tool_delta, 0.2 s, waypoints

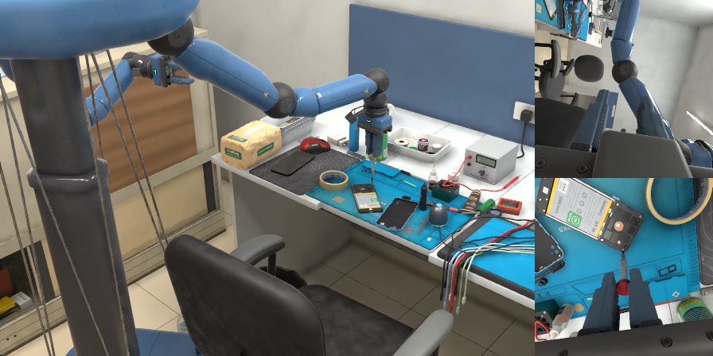R 282 899 1755, 0 100 0, -64 0 77, 16. L -273 677 1884, 86 1 -52, 0 -100 -1, 35. Base. Camera 1774, -2 49 87, 100 4 0

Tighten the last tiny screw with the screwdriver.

R501499504500500552485 L501500501500500500500 B500500500
